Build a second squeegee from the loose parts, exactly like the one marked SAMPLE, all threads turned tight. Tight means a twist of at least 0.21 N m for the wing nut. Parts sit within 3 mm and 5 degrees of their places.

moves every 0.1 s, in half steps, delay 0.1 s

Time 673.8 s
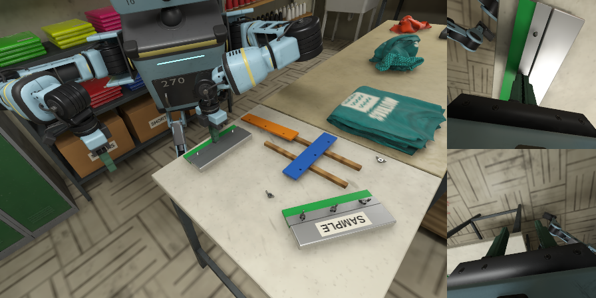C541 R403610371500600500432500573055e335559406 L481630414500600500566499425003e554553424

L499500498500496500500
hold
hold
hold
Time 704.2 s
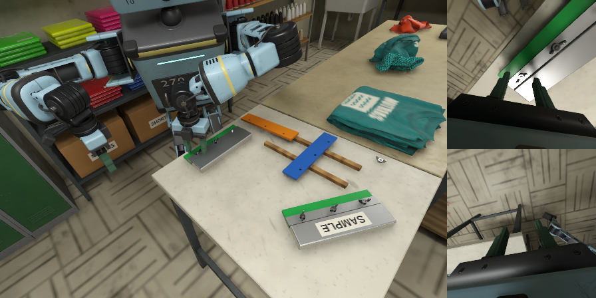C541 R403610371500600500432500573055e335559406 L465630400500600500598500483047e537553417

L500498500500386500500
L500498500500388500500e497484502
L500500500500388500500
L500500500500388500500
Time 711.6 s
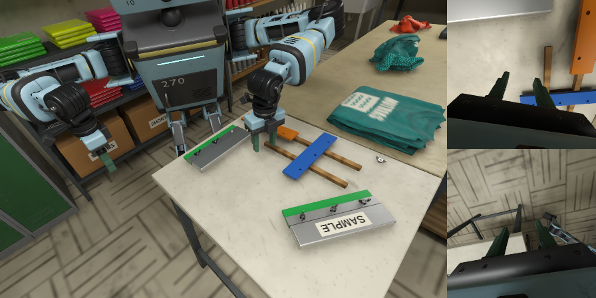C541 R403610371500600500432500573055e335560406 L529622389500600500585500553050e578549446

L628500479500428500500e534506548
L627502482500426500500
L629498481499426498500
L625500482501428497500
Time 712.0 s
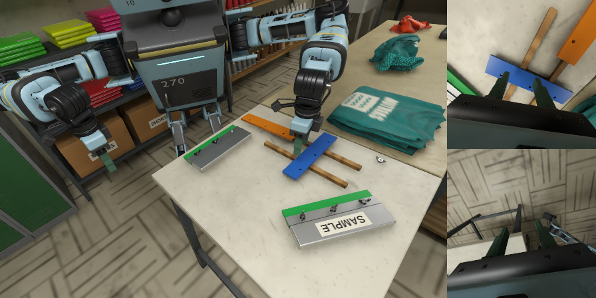C541 R403610371500600500432500573055e335560406 L553622385499600500551500586050e583551453

L627500482500426500500e508506509
L626500480500426500500
L628500479499426498500
L624504481499428498500
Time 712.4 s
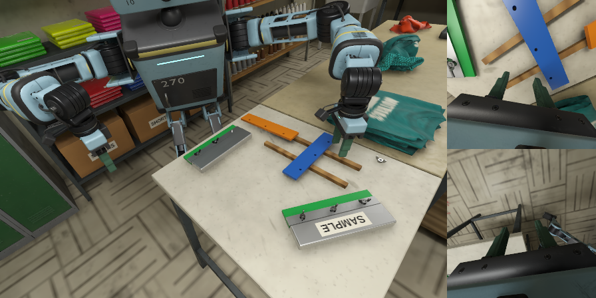C541 R403610371500600500432500573055e335560406 L584622380499600500490500600050e585554456

L618508482499432498500e485514469
L608516483499436498500
L575532486499446498500
L539546492499458498500
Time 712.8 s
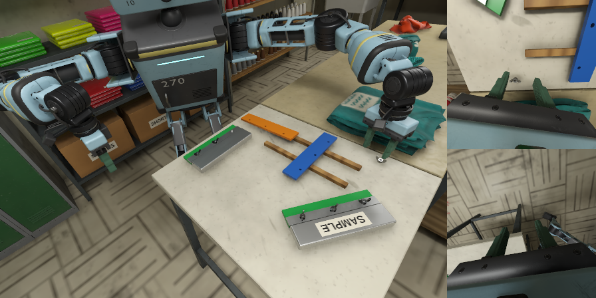C541 R403610371500600500432500573055e335560406 L606626376499600500446500584050e582559449

L516534496501476497500
L503512498
hold
hold
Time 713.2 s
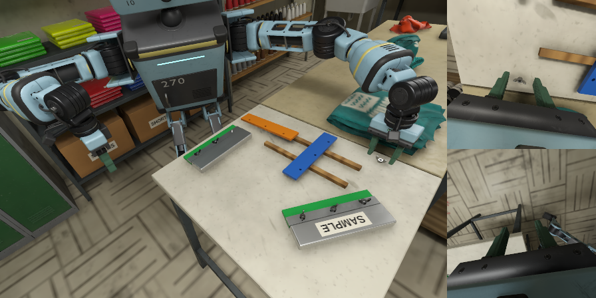C541 R403610371500600500432500573055e335560406 L608630376500600500437500578050e581562447

hold
hold
hold
L513510511500502500493
L526522522500504500500
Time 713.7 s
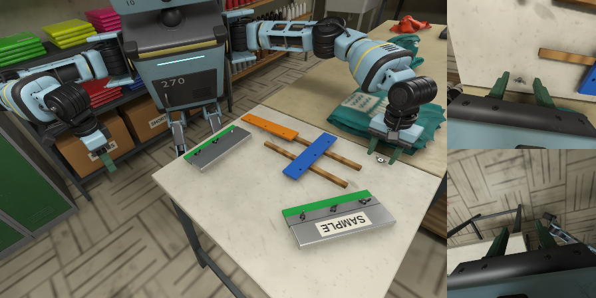C541 R403610371500600500432500573055e335560406 L609631376501600500438500578047e581562447

L522532520
L508530507
L501524502
L499514498
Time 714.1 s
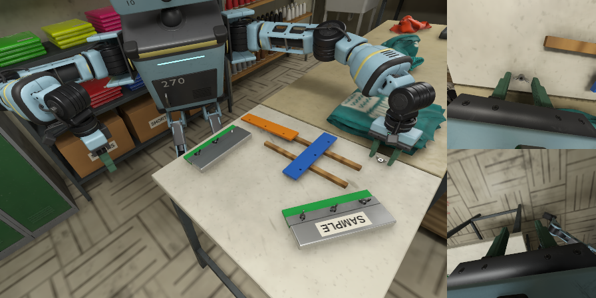C541 R403610371500600500432500573055e335560406 L612637379500600500439500579043e582565448

L500510500
L500508500
L501508502
hold
hold
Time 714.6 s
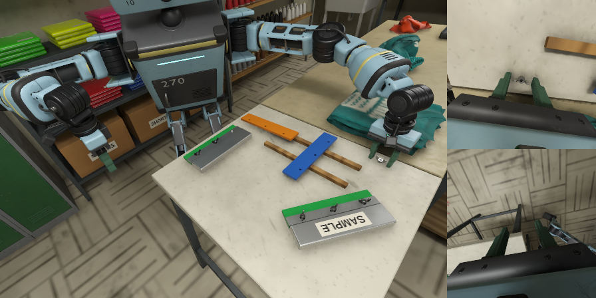C541 R403610371500600500432500573055e335560406 L612638379500600500439500579043e581566448

L502498499500500500500
L500488500
L500486500
hold
L500498500
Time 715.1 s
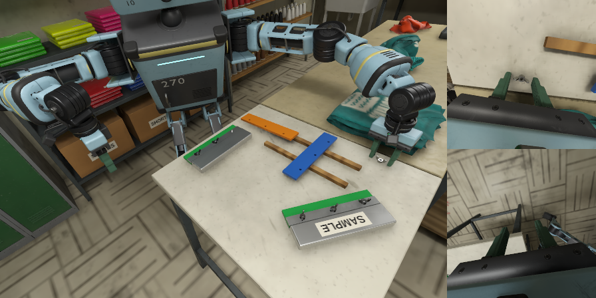C541 R403610371500600500432500573055e335560406 L612636379500600500439500579043e582565448

hold
L500500500500500500460
L500500500500500500460
L500500500500500500462
hold
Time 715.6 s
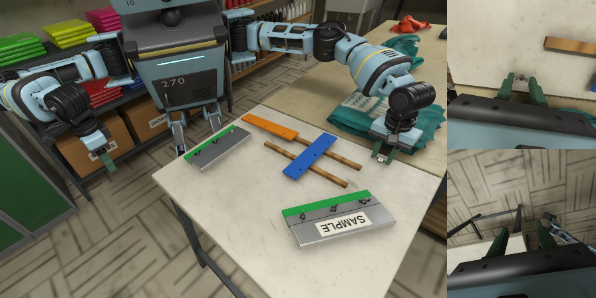C541 R403610371500600500432500573055e335560406 L612636379500600500439500579031e582565448

L499494498
L496466500500490500500e503478505
L489438504500480500500e508458518
Re499502498 L463436516500468500500e520450539
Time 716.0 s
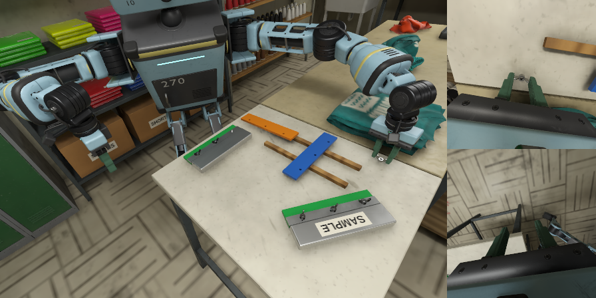C541 R403610371500600500432500573055e335560406 L611631379500600500435500576031e583560450

L439452525500460500500e526460554
L418466534501454502500e525466557
L401484540499448503500e523476558
L389498544501444502500e521496555
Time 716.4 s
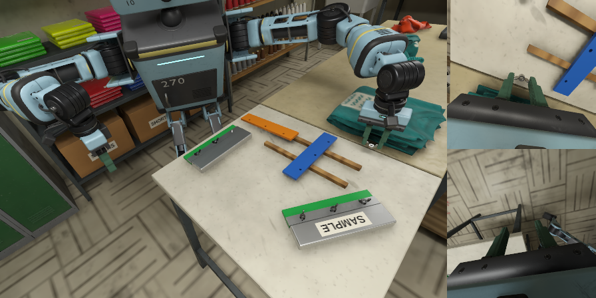C541 R403610371500600500432500573055e335560406 L600622384501600500418501557031e587554459

L384498547501440502500
L386500546501440502500
L384500547499440503500
L384502547499442503500e501490511
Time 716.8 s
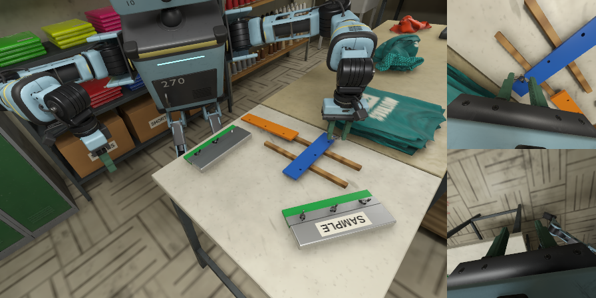C541 R403610371500600500432500573055e335560406 L576621394501600500401501517031e591553468

L384500547501442502500e498494497
L381500546501442502500e498506488
L383502545501442502500e492498477
L386504546501442502500
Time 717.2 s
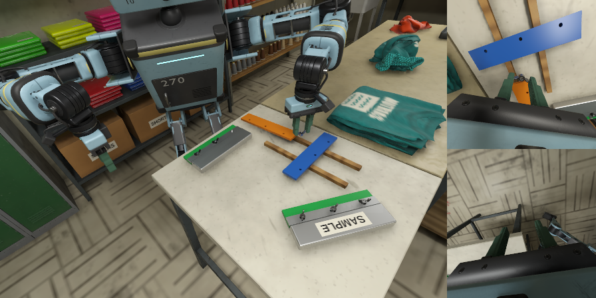C541 R403610371500600500432500573055e335559406 L551621404501600500403501474031e591552469

L386500546499442503500
L384500547499442503500
L383500545501440502500e462478432
L385502544501442502500e454472425
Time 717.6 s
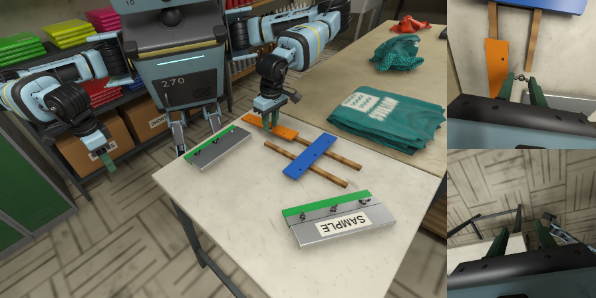C541 R403610371500600500432500573055e335560406 L524621416501600499427500432031e584548456

L393506542501446502500e445476423
L409514537499452503500e448484431
L436526524499462503500
L462530514501472502500
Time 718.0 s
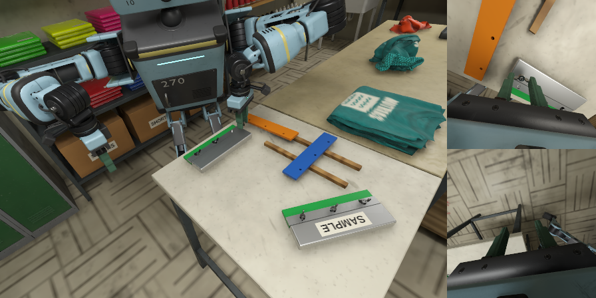C541 R403610371500600500432500573055e335560406 L505623424501600499454500411031e575544445

L485516506501486502500
hold
hold
L499500498
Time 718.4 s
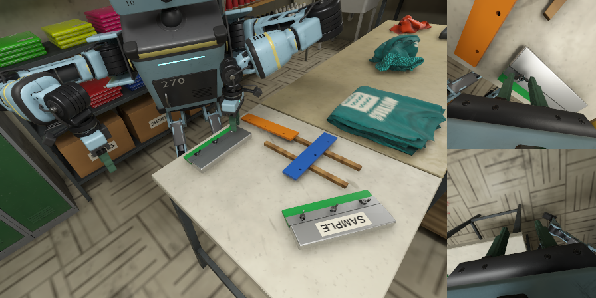C541 R403610371500600500432500573055e335560406 L500627426500600500466500406031e572546440

hold
hold
hold
L488500507
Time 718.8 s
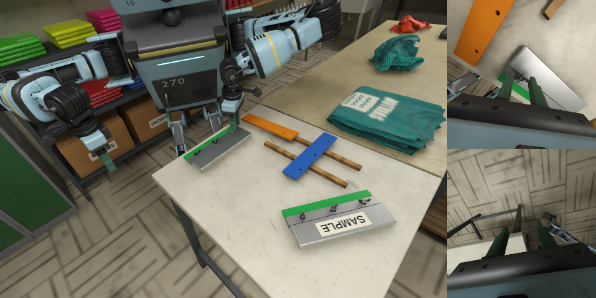C541 R403610371500600500432500573055e335560406 L500627426500600500466500406031e572546440

L476502514
L477502513
L488504507
L497506502
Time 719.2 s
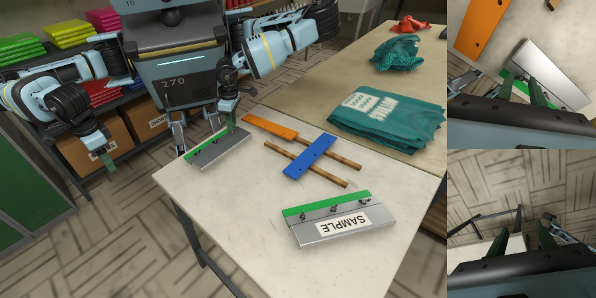C541 R403610371500600500432500573055e335560406 L496627428500600500466500406031e568546436

L500508500
L500510500
L500510500
L500510500
